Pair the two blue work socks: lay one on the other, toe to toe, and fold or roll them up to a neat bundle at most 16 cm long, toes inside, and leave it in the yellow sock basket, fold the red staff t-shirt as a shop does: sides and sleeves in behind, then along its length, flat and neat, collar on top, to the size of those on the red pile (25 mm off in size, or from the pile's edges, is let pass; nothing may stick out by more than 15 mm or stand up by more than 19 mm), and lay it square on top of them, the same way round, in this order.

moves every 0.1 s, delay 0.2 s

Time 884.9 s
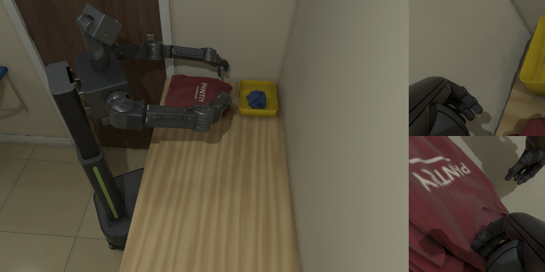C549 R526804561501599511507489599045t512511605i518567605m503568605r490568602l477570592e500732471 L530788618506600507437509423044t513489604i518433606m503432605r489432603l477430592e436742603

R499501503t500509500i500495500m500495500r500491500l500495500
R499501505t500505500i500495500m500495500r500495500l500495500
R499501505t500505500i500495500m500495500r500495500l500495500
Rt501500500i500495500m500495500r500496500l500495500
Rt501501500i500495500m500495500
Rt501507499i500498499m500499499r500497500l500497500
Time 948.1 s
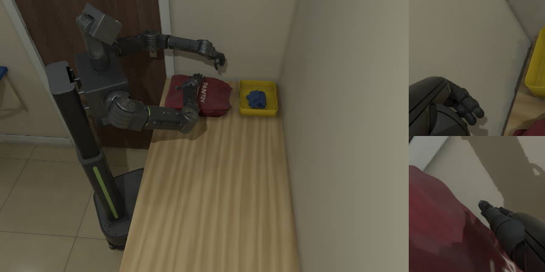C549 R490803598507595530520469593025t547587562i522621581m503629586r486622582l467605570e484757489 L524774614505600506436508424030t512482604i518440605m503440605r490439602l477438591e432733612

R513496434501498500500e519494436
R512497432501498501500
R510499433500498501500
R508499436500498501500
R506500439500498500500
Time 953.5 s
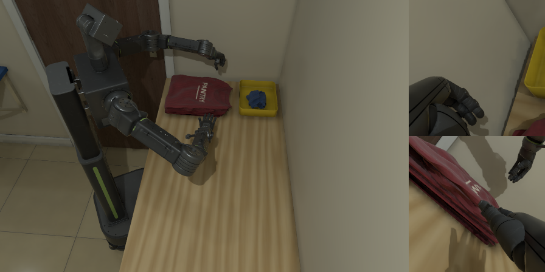C549 R505806523505594534513466593025t547587562i522620582m503629586r486622582l467605570e489737424 L524774613505600507436508424030t512482604i518440605m503440605r490439602l477438591e432733611

R495490557
R496494558500501500500e511520548
R496496559500502500500e509519552
R497497560
R497498560499503499500
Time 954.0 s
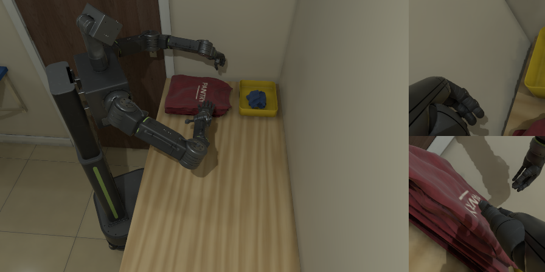C549 R503802546504594533514466593025t547587562i522620582m503629586r486622582l467605570e493746441 L524774613505600507436508424030t512482604i518440605m503440605r490439602l477438591e432733612

R498498559499503499500
R498499560499503499500
R499500561
R499502562499503499500
R500503560
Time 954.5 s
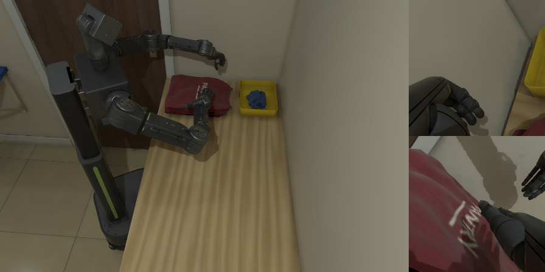C549 R503802574505595531517468593025t547587562i522620582m503629586r486622582l467605570e494751466 L524774613505600507436508424030t512482604i518440605m503440605r490439602l477438591e432733612

R500504551
R500505539500502499500
R500508524
R500512512e492500520
R500517504
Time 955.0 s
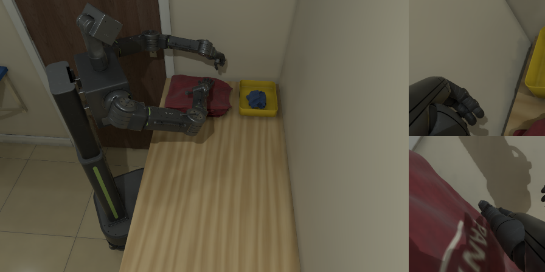C549 R503804594506595530519469593025t547587562i522620582m503629586r486622582l467605570e489751487 L524774614505600506436508424030t512482604i518440605m503440605r490439602l477438591e432733612

R500519501
R500518500
R499514501
R499508503
R499503505
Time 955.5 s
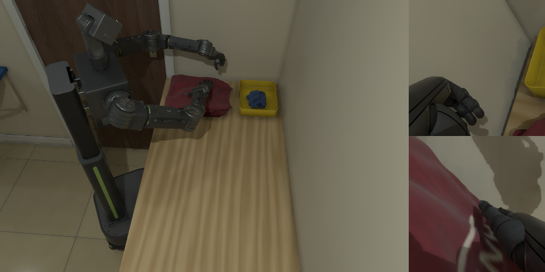C549 R503811596507595530520469593025t547587562i522620582m503629586r486622582l467605570e486753491 L524774613505600507436508424030t512482604i518440605m503440605r490439602l477438591e432733612

R499500507
R500499508500500500500m501500500
R500499507
R499498505
R499491502
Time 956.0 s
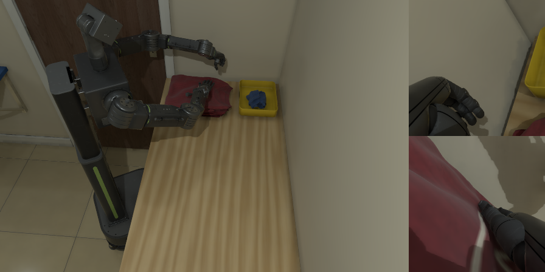C549 R503813599507595530520469593025t547587562i522620582m503629586r486622582l467605570e484752496 L524774613505600507436508424030t512482604i518440605m503440605r490439602l477438591e432733612

R499483501
R499476499
R498474497
R497478491
R496483482
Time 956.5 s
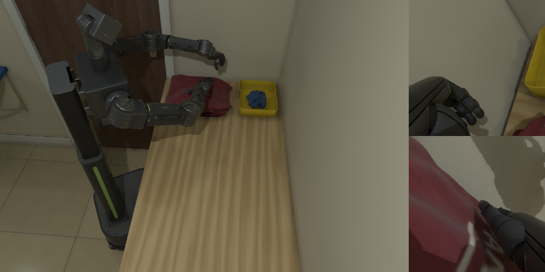C549 R504808601507595530520469593025t547587562i522620582m504629586r486622582l467605570e486749495 L524774613505600506436508424030t512482604i518440605m503440605r490439602l477438591e432733612

R495489467501499500500
R493491454
R491493442501498500500
R489494434
R489495432501498501500e508499432
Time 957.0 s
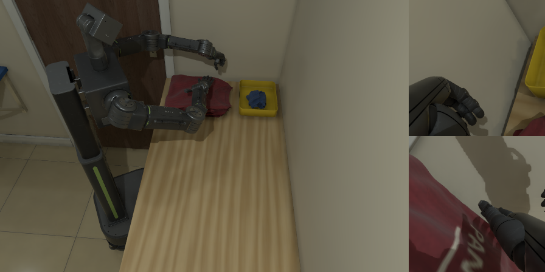C549 R502801587507595531519468593025t547587562i522620582m504629586r486622582l467605570e491752478 L524774613505600506436508424030t512482604i518440605m503440605r490439602l477438591e432733612

R489497432500497501500
R489498434500497501500
R490499435
R490499435500498501500
R490499434
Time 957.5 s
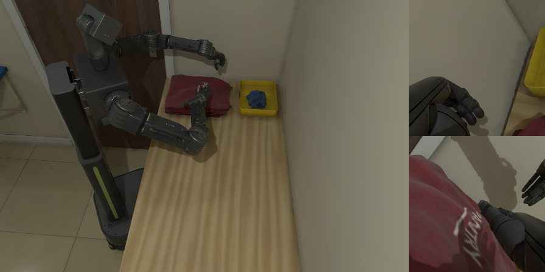C549 R498800562506594533516467593025t547587562i522620582m504629586r486622582l467605570e493751449 L524774613505600507436508424030t512482604i518440605m503440605r490439602l477438591e432733612

R490499434501498500500
R490500437501498500500
R491500443
R492500452500498501500
R495500469
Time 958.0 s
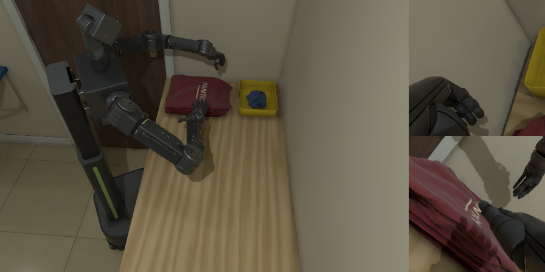C549 R495799534506594534514465593025t547587562i522620582m504629586r486622582l467605570e486745424 L524774613505600507436508424030t512482604i518440605m503440605r490439602l477438591e432733611

R497500485
R498500495
hold
hold
hold
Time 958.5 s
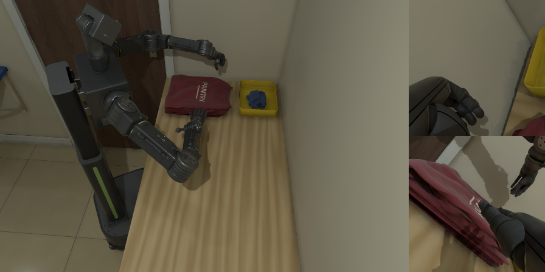C549 R494799524505594534513465593025t547587562i522620582m504629586r486622582l467605570e484740418 L524774613505600507436508424030t512482604i518440605m503440605r490439602l477438591e432733611

hold
R498492495499502500500 L496497497500501499500t500503500i500497500m500497500r500497500l500497500
R498483489497505500500 L493495494t500509500i500491500m500491500r500491500l500491500e496495505
R497474482496507501500 L490493491501502499500t500514500i500486500m500486500r500486500l500487500e496490507
R496469479495508501500 L488491489501503500500t500517500i500483500m500483500r500484500l500486498e494484509
R497466477495509501500 L487491488501504500500t500518500i500483500m500483500r500485500l500487496e494484509
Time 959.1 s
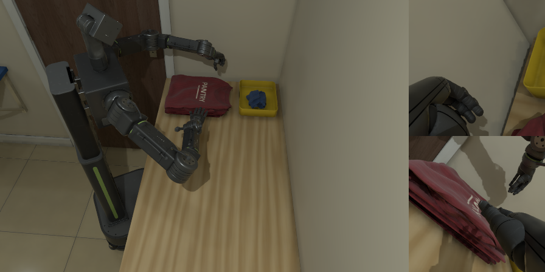C549 R494795521506595532517468593025t547587562i522620582m504629586r486622582l467605570e482738414 L523773612506600507435509425045t512489605i518431605m503432605r489431602l477429592e431731613

R497465477495509501500 L487491488500504500500t500516499i500485499m500484500r500484500l500491496e493483509
R497468479496509501500 L488492490500503500500e495485507
R497473482496507501500 L489493491500502500500l500494497e496489505
R497483488497505501500 Le497493503
L496497497500501500500
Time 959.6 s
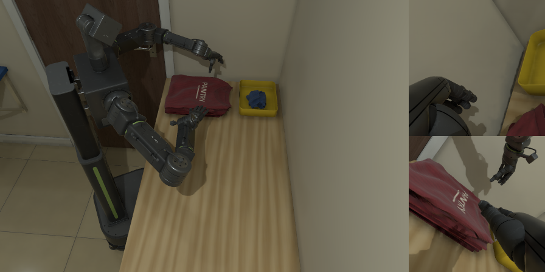C549 R493780511508597524530475592025t547587562i522620582m504629586r486622582l467605570e477729406 L518769606507599508431511428081t512510603i518411604m503410606r489410602l477414587e428725617

hold
R499499500
hold
hold
Rt502498501i500499501
Rt515484509i499492508m500495505r500498502
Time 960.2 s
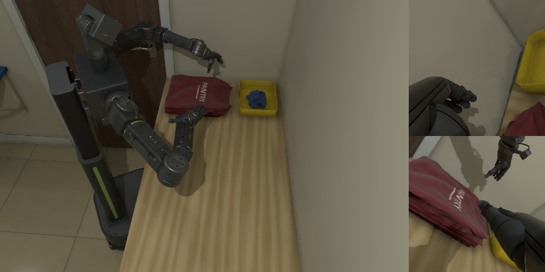C549 R493779510508597523532476592025t547587562i522620582m504629586r486622582l467605570e477728405 L518769606507599508431511429081t512510603i518411604m503410606r489410602l477412586e428724617

Rt518460525i497484515m499483513r501491509l501497504
Rt501436537i496477518m499471517r503480515l504493508
Rt464423534i497478514m499470513r503474516l508487513
Rt450437519i498483509m500480507r502483510l508487512
Rt463462504m500488503r501487506
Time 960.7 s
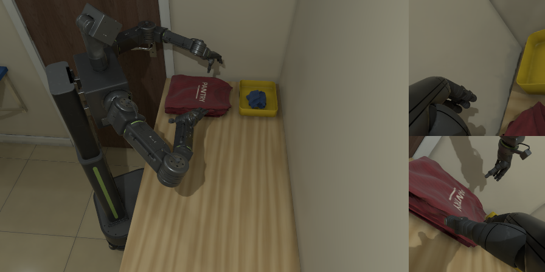C549 R493779510508597523532476592068t543515604i518595602m503597604r488599598l472595580e477728405 L518769606507599508431511429081t512510603i518411604m503410606r489410602l477412586e428724617

Rt484483497
Rt492494498l501498501
R499498500l501499501 L498498500
R499493500l501498501e502492501 L498493500e501493500
R499486500l501499501e502485501 L499486500e501486500
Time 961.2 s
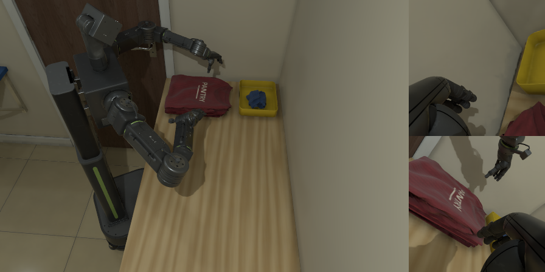C549 R493779510508597523532476592081t513490603i518589604m503590606r489590602l476588586e477728405 L518769606507599508431511429081t512510603i518411604m503410606r489410602l477412586e428724617

R499478500l500501500e501480501 L499478500e501480499
R499471500l500501500e500475500 L499470500e501475499
R498468500e500472500 L498467500e501472499
R499468500e501470501 L498468500e501471499
R499471500e501471501 L499471500e501472499
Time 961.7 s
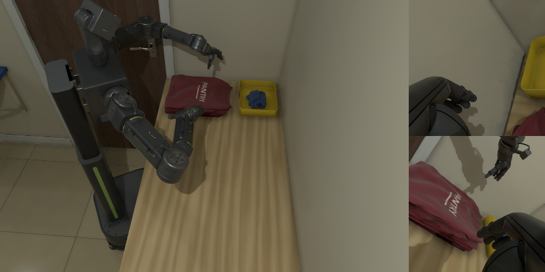C549 R493770510508597523532476592081t513490603i518589604m503590606r489590602l476587586e477719405 L518760606507599508431511429081t512510603i518411604m503410606r489410602l477412586e428715617

R499471500e501471501 L499471500e501471499
R499471500e501471501 L499471500e501471499
R499470500e501471501 L499470500e501471499
R499471500e501472501 L498471500e501472499
R498471500e501472501 L498471500e501472499
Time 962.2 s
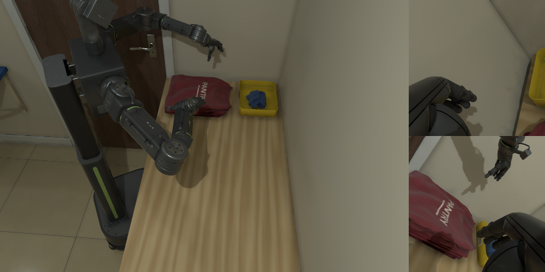C549 R493757510508597523532476592081t513490603i518589604m503590606r489590602l476587586e477706405 L518747606507599508431511429081t512510603i518411604m503410606r489410602l477412586e428703617

R498472500e501473501 L499472500e501472499
R499473500e501474501 L499473501e501474499
R499478500e501476502 L499478500e501476499
R499485500e501482502 L498485500e501482499
hold
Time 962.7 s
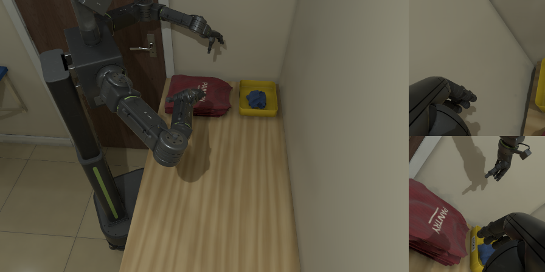C549 R493745510508597523532476592081t513490603i518589604m503590606r489590602l476587586e477695405 L518735606507599508431511429081t512510603i518411604m503410606r489410602l477412586e428691617

hold
hold
L499498500
hold
hold
hold
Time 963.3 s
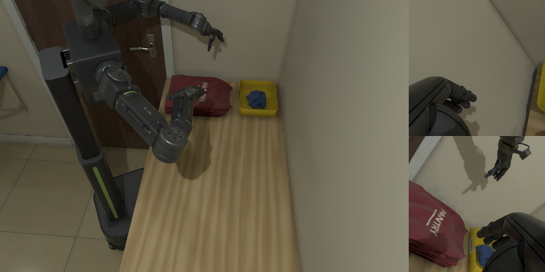C549 R493744510508597523532476592081t513490603i518589604m503590606r489590602l476587586e477692405 L518734606507599508431511429081t512510603i518411604m503410606r489410602l477412586e428688617

R498502500e501504501 L499503500e501504499
R499509501e501510501 L499509500e502511500
R499518501e501518501 L499517500e501519500
R499526501e501524502 L499525500e501524499
R498526500e501524501 L499526500e501524499
R498526500e501525501 L498527500e501526499
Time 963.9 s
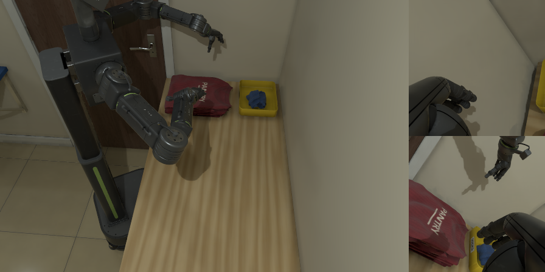C549 R493748510508597523532476592081t513490603i518589604m503590606r489590602l476587586e477697405 L518738606507599508431511429081t512510603i518411604m503410606r489410602l477412586e428694617

R498525500e501525501 L498525500e501526500
R499525500e501526501 L498525500e501526500
R499526500e501527501 L499525501e501527499
R499525500e500527501 L499525500e501526499
R499523500e500524501 L499522500e501524499
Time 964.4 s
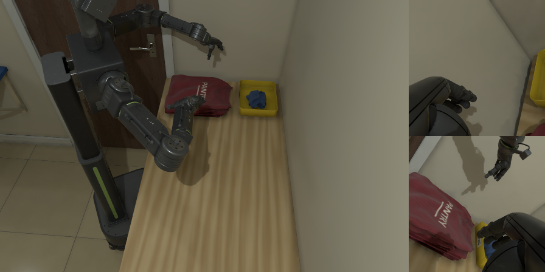C549 R493760510508597523532476592081t513490603i518589604m503590606r489590602l476587586e477708405 L517750606507599508431511429081t512510603i518411604m503410606r489410602l477412586e428704617

R499519500e501521501 L499519500e501521499
R498520500e501522501 L498520500e501522500
R498522500e501524500 L498522500e501524500
R499520500e501525500 L498520500e501524500
R499513500e501518500 L499513500e501517499
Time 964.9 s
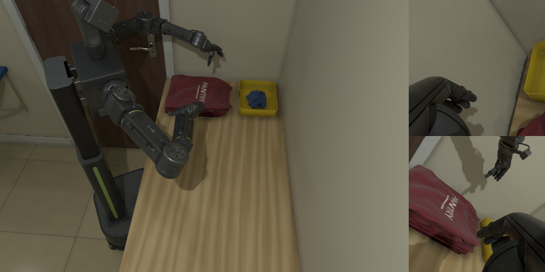C549 R493769510508597523532476592081t513490603i518589604m503590606r489590602l476587586e477718405 L518760606507599508431511429081t512510603i518411604m503410606r489410602l477412586e428714617

R499506500
hold
hold
hold
hold
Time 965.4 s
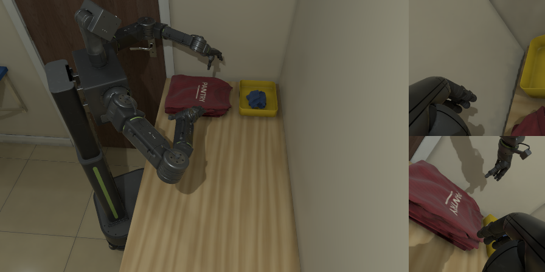C549 R493774510508597523532476592081t513490603i518589604m503590606r489590602l476587586e477722405 L518764606507599508431511429081t512510603i518411604m503410606r489410602l477412586e428718617

hold
Rt514508502i501506498m500503499
Rt540533497i502517491m500513497r500506498l499502499
Rt550558483i503524485m500523493r498517492l497505496
Rt533575466i504526480m501531485r497522488l493510492
Rt497569462r497523484l492511490
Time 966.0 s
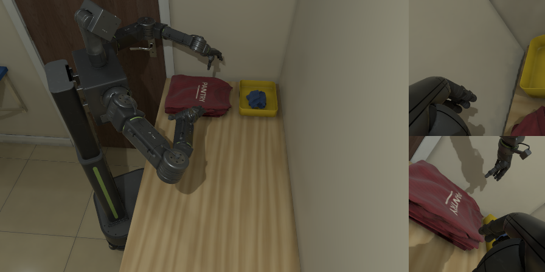C549 R493774510508597523532476592073t551517601i519603598m503602603r489597600l475589585e477722405 L518764606507599508431511429081t512510603i518411604m503410606r489410602l477412586e428718617

Rl493512488
Rm500507494r499508493l496508491
Rm500505495r499504496
R499500502t496503498i500501499
R500505508501499500500m500502497
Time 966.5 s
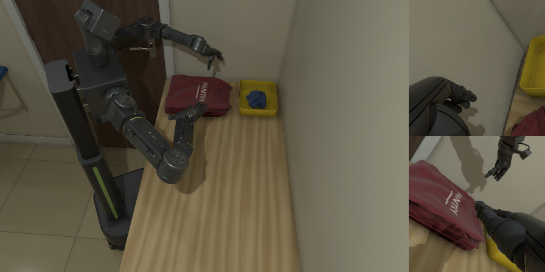C549 R493774510508597523532476592026t549586564i522620582m504628587r485622583l467601575e477722405 L518764606507599508431511429081t512510603i518411604m503410606r489410602l477412586e428718617

R503510516501498500500i500501499m500502497
R505516524501497499500m500502497
R506520529501497499500
R507523533502497499500
R508524536502497499500
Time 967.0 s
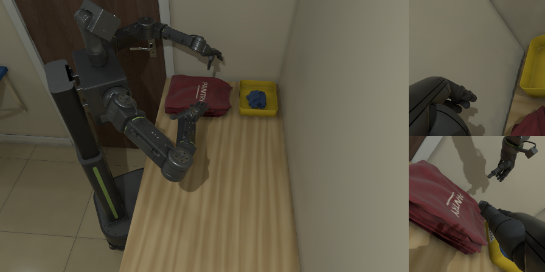C549 R495779517508597524529475592024t547587563i522621581m504627589r485622582l467601575e482727411 L518764606507599508431511429081t512510603i518411604m503410606r489410602l477412586e428718617

R508526539503496499500
R509526541503496499500
R509527542502496499500
R509526544502496499500
R509524545502497499500
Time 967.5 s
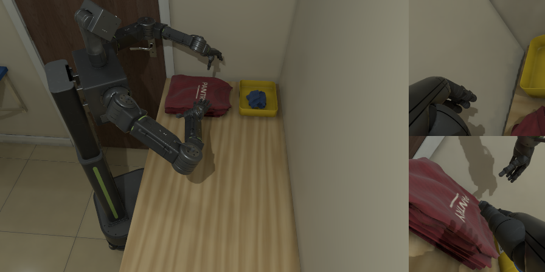C549 R499791535506596528523472593024t547587563i522621581m504627589r485622582l467601575e489738427 L518764606507599508431511429081t512510603i518411604m503410606r489410602l477412586e428718617

R509521545502497499500
R509518544
R509514545
R509511547501500499500
R509508550e505504553
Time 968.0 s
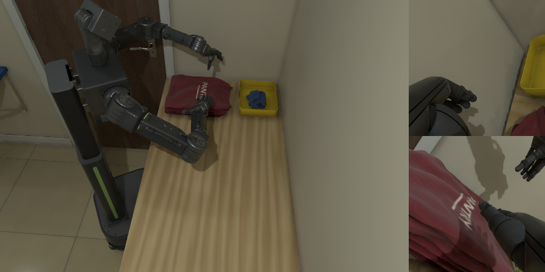C549 R503799553506595529520470593024t547587563i522621581m504627589r485622582l467601575e493745446 L518764606507599508431511429081t512510603i518411604m503410606r489410602l477412586e428718617

R510506554
R510503558
R510503560
R510502559
R509502554
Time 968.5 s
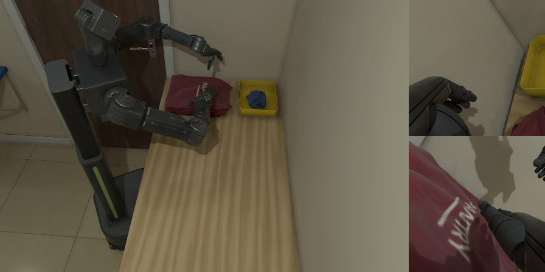C549 R507803579505595530520470593024t547587563i522621581m504627589r485622582l467601575e494745470 L518764606507599508431511429081t512510603i518411604m503410606r489410602l477412586e428718617

R507502548
R506503537
R505503526
R504507514
R502511506e489505516
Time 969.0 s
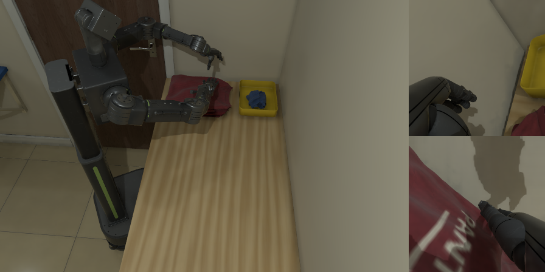C549 R510805596506595530520470593024t547587563i522621581m504627589r485622582l467601575e489740493 L517764606507599508431510429081t512510603i518411604m503410606r489410602l477412586e428718617

R500515501e488513509
R498518498e487518506
R496517498e487517505
R495514498e489515503
R494508498e493511501
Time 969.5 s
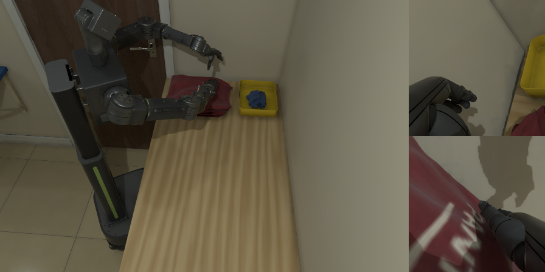C549 R510811597506595530520469593024t547587563i522621581m504627589r485622582l467601575e484744498 L517764606507599508431511429081t512510603i518411604m503410606r489410602l477412586e428718617

R492503498m500503497
R490501498m500502497
R488500499m501502497
R488499499m501502496
R490497499m502502496
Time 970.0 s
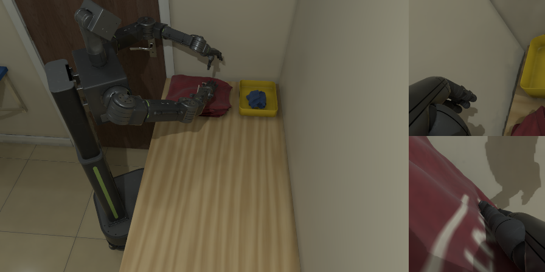C549 R508814597506595530520469593026t547587563i522621581m502629585r485622582l467601574e482747498 L517764606507599508431510429081t512510603i518411604m503410606r489410602l477412586e428718617

R493490498m502502496
R495482498m502502495
R497475498m501502495
R496475498m500501498
R489481499
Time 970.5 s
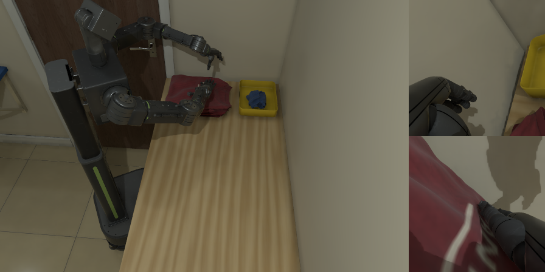C549 R506809598507595530520469593026t547587563i522621581m505630585r485622582l467601574e484748494 L517764606507599508431510429081t512510603i518411604m503410606r489410602l477412586e428718617

R478490501m499501499
R461497503m499501499l500502498
R448499505e488520497
R440499506m500501499e485520500
R439498506l499501498 L499499499
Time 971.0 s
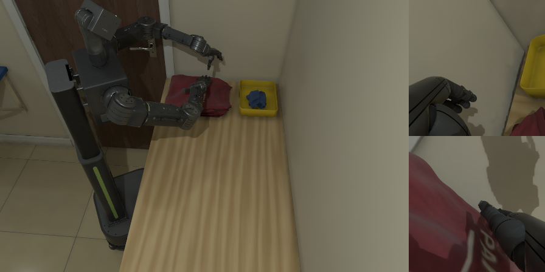C549 R495805598506595530520470593026t547587563i522621581m504630585r485622582l467603573e483752491 L517764606507599508431510429081t512510603i518411604m503410606r489410602l477412586e428718617

R447498505l499501498
R459499504
R475499502l500501498
hold
R496499499
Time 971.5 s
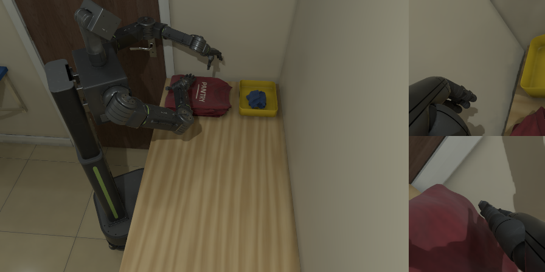C549 R475805601507595530520469593026t547587563i522621581m504631584r485622582l467602573e476760492 L517764606507599508431510429081t512510603i518411604m503410606r489410602l477412586e428718617

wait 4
R500500498
R500500497
hold
hold
hold
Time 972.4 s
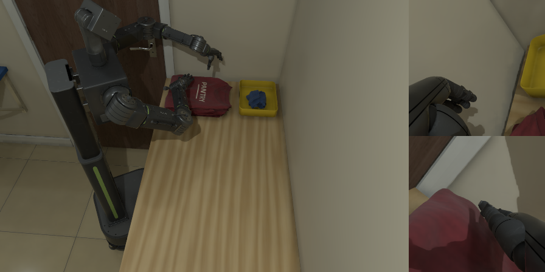C549 R474805601506595530520469593026t547587563i522621581m504631584r485622582l467602574e476760491 L517764606507599508431510429081t512510603i518411604m503410606r489410602l477412586e428718617

R499503499
R498508499
R498514499
R498518499
R498518499
R497515499
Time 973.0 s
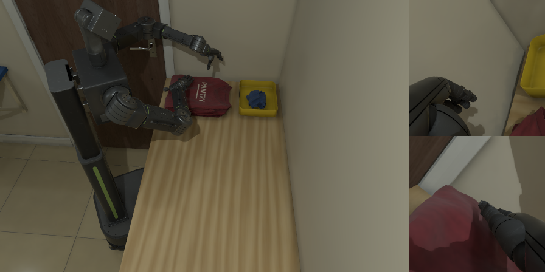C549 R473808601506595530520469593026t547587563i522621581m504631584r485622582l467602574e474762492 L517764606507599508431510429081t512510603i518411604m503410606r489410602l477412586e428718617

R496509499
R494504499
R491501499
R489500499
R489500500i500500499r501500500
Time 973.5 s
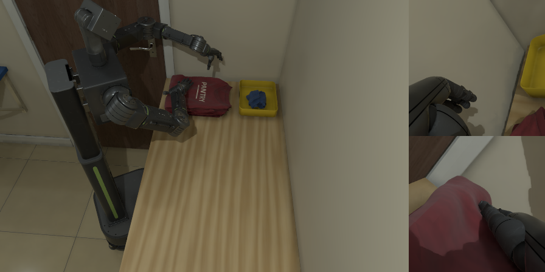C549 R472813601506595530520469593026t546587562i522621581m504631584r485622582l467602574e471764492 L517764606507599508431510429081t512510603i518411604m503410606r489410602l477412586e428718617

R491498500r501500499
R494492499i501500499r501499499
R497484499i501500498r500500499
R499478499i502500498r500499499
R500475498i501501497r500499500e513489499
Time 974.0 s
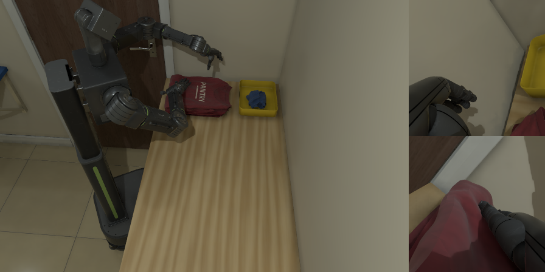C549 R469812601506595530520469593025t547587563i522620583m504631584r486621584l467602573e471765492 L517764606507599508431510429081t512510603i518411604m503410606r489410602l477412586e428718617

R500479493i500500499r500499500
R501484487r499503496
R503489477i500500499
R505492467i500500499
R506494456i500503496
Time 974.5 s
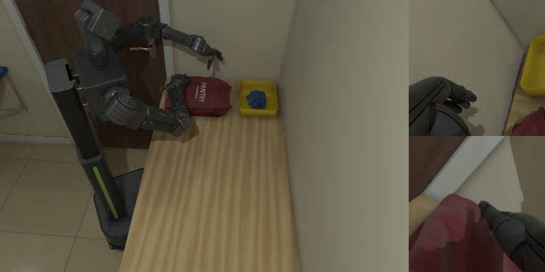C549 R469804599507595530520469593024t547587563i522617585m504631584r486618587l467602573e476762488 L517764606507599508431510429081t512510603i518411604m503410606r489410602l477412586e428718617

R508494449
R509495445
R509495443e514495445
R509497443e512492446
R509497445
